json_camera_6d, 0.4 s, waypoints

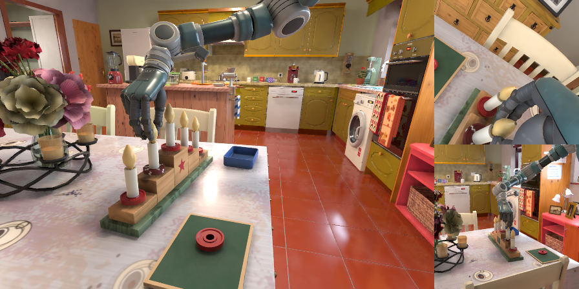R -146 -27 506, -2 96 30, -32 27 -91, 18, tips 15 29 124, 24 62 125, 6 61 126, -10 42 56, -22 42 51. Base. Camera 297, 2 -95 -30
{"arm": {"position": [-0.146, -0.027, 0.506], "rotation": [0.948, 0.113, -0.297, -0.317, 0.274, -0.908], "gripper": 0.018, "thumb": [0.015, 0.029, 0.124], "index": [0.024, 0.062, 0.125], "middle": [0.006, 0.061, 0.126], "ring": [-0.010, 0.042, 0.056], "little": [-0.022, 0.042, 0.051]}, "base": [0.000, 0.000, 0.000]}

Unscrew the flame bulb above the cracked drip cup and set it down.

{"arm": {"position": [-0.146, -0.026, 0.503], "rotation": [0.856, -0.133, 0.500, 0.517, 0.257, -0.816], "gripper": 0.002, "thumb": [0.015, 0.046, 0.119], "index": [0.023, 0.055, 0.123], "middle": [0.006, 0.053, 0.123], "ring": [-0.011, 0.042, 0.056], "little": [-0.021, 0.041, 0.052]}, "base": [0.000, 0.000, 0.000]}
